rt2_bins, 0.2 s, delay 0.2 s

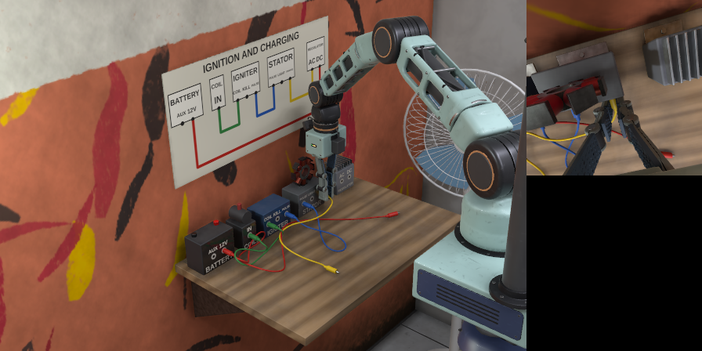R 613 -213 51, 0 0 -100, 1 -100 0, 10. Base. Camera -481 1093 986, 63 -62 -46, -72 -70 -5

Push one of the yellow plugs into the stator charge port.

0 135 128 128 128 128 128 255 128 128 128
